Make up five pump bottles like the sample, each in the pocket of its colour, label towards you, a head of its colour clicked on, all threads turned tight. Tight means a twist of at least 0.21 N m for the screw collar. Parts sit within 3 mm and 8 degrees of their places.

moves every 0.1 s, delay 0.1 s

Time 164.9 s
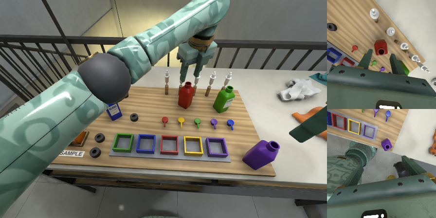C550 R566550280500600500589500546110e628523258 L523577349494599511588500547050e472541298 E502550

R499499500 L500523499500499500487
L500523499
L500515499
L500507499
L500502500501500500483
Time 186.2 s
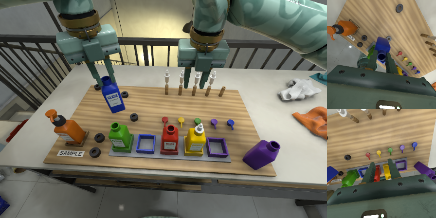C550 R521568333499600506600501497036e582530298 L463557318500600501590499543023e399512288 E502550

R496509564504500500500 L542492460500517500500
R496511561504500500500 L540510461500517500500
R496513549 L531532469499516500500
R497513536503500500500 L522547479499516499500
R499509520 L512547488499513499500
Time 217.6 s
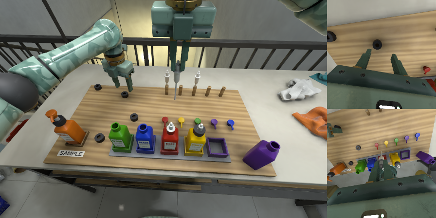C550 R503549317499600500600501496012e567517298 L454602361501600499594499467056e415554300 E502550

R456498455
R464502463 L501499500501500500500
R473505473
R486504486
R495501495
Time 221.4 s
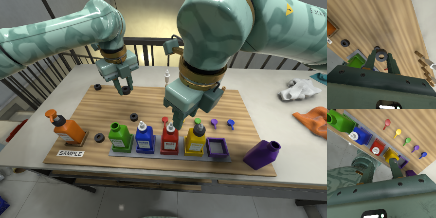C550 R515568294494600504567501574043e588530296 L466582335500600502571498571030e404535297 E502550

R559505490500472501500 L524472452499454500500
R559506491500473501504 L524474452499454500500
R559507490500473501500 L523476451499454499500
R559507490500472501500 L523478452499456499500
R559509490500472501500 L520485459498463500500
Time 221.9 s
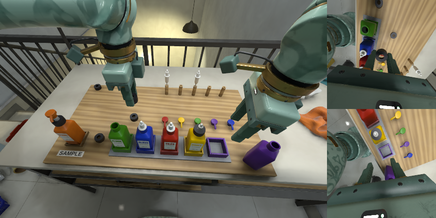C550 R549571289489599502518500598050e625533267 L479567308500600502488498599030e409508292 E502550

R556511491500473501500 L515492469498473500500
R546512493500478501500 L508497483499485500500
R533511495500484500500
R518507497499492499500 L500500499
R507503499499497499500
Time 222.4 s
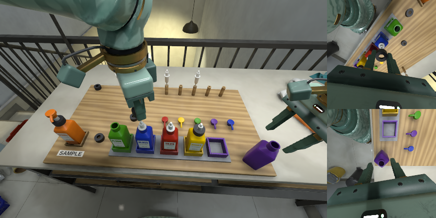C550 R571576286487599499480499598050e635536246 L484564298500600501457499590030e413501290 E502550

R501501499500500500500
R500500499
hold
hold
hold
R500512500 L500514499
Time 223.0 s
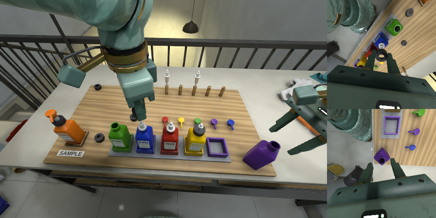C550 R573577286487599498478499598050e635537244 L485565298500600500457500590030e413501290 E502550

R500523500500500499487 L500529499
R500523500 L500532500
R500514500500500500500 L500525500501498500500
R500506499 L499517499501490500500
R500502499500500500483 L500511499500480500500
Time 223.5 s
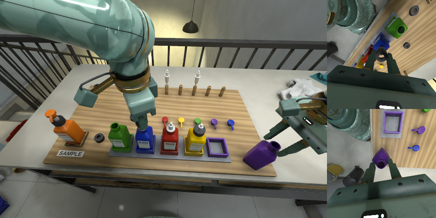C550 R573586286488599497478500598037e636539243 L485576298500600501456499590030e414507293 E502550

L500507500500466499500
L500504500500454499500
L500502499500447500500
R500499499 L500501499500445500500
R500494499 L500501500500445500500
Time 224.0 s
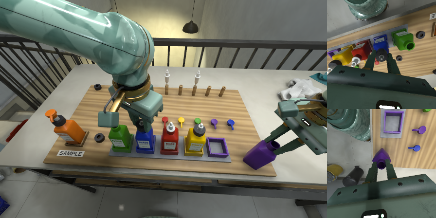C550 R573586286488599497478500598024e636539243 L485580298500600501410500544030e416501291 E502550

R499487500500503500500 L500502500500446500500
R497481501500517500500 L500502499500446500500
R495476502500534500500 L500500499500450499500e508486491
R488473504501548500500 L500499499500469499500
R479472507501556500500 L499500500500489500500
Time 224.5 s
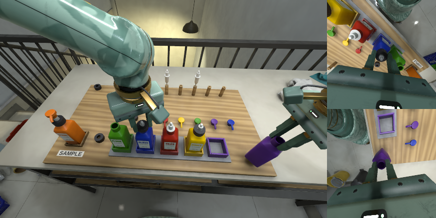C550 R572579286488599500502500600024e635537244 L485581298500600501413500450030e422491286 E502550

R473476510500560500500 L499500500
R469482511500561501500e481490544 L500500500500500500500
R467488511500561501500
R466494510500561500500
R466503510500562500500
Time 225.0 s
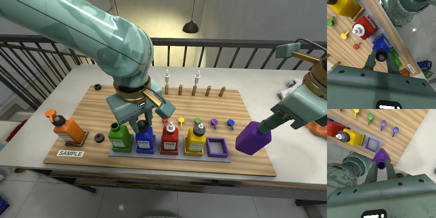C550 R556568292495599511593500537024e623532269 L485581298500600501419500442030e423490285 E502550

R468510510501561500500
R478514506501554501500
R489515502501544501500 L500499499
R496511500500526501500
R499504499
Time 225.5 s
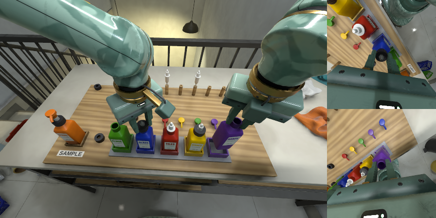C550 R545574295506599510584501446024e610537283 L485581298500600501419500442030e423490285 E502550

hold
hold
hold
R500506500500502500500 L500501500
R500512500500503500500 L500503500500504500500
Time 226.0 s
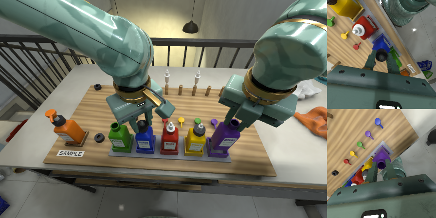C550 R544574295506599510583501444024e611537283 L485581298500600501419500442030e423490285 E502550

R500518499 L500503500500523500500
R500519500500501500500 L500501499500545500500
R500516500 L500501499500556500500
R500511500 L500501500500559500500
R500506499 L500501500500559500500
